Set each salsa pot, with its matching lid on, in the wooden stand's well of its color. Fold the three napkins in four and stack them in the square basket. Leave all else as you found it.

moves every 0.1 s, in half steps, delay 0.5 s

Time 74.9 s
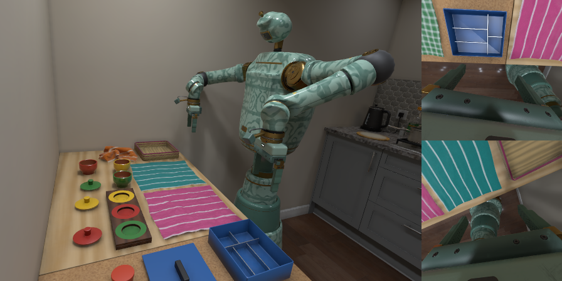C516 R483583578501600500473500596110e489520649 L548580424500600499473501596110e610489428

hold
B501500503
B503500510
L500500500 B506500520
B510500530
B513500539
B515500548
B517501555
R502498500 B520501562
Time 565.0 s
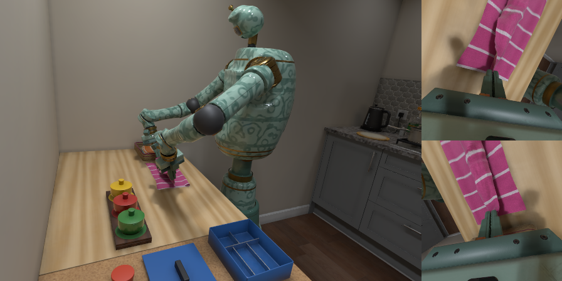C516 R443623567537592483408532476001e481557616 L469623505510592539575468557002e501538433

hold
hold
hold
hold
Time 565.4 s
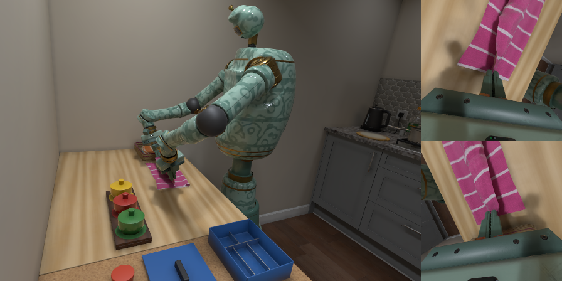C516 R442622567538590480409533476001e481557617 L469623504508590543575467557002e504538432

hold
R498502500 L498500498
R494504497 L494502497
R490504496 L491504494
R487504494 L489506494
R487506494 L489508494
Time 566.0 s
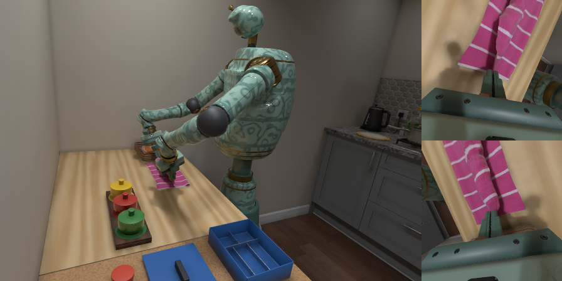C516 R442623567539590479409533475001e481557616 L469623504508590543575466557002e504538431

R487508494 L489508492
R487508494502500500500 L489508494e491498507
R488508496502500498500 L489508494500500498500
R492512497502500498500 L491510494
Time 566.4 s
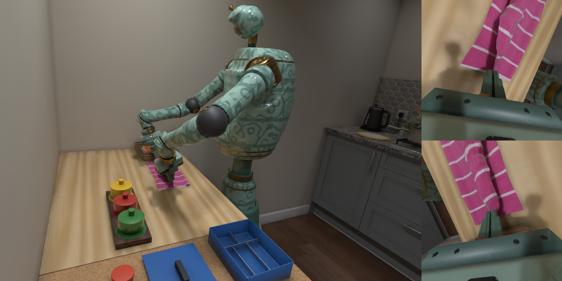C516 R441624566539590479409533475001e480557615 L467624503508590543575466556002e504538432

R496514497504500499500 L494512497499500496500
R500512500506500501500 L498514500497498495500
R500512500506500501500 L500514500497498495500
R500510500 L502510500496500497500
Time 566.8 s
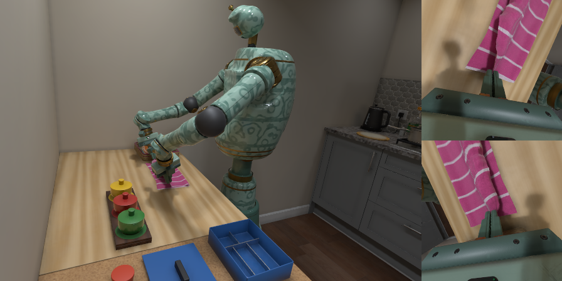C516 R438625565539590480409534476001e478555610 L465626502508590543575466556002e503539433

R500506500502500500500 L502506500
R500502500502502500500 L500502500
L500500500500500498500
hold
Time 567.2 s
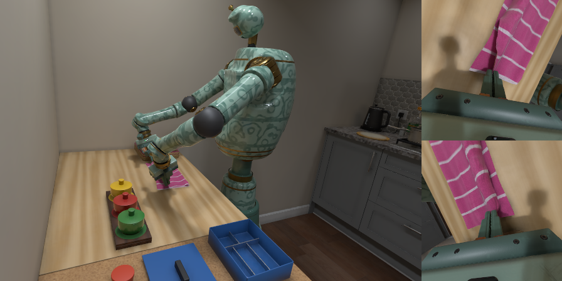C516 R437628564540590482409535477001e476554605 L463628501510590542574464557002e501540435

hold
R498500502500500500510 L500500498500500502505
R496500501 L497500495500500502509
R494498499 L495498495
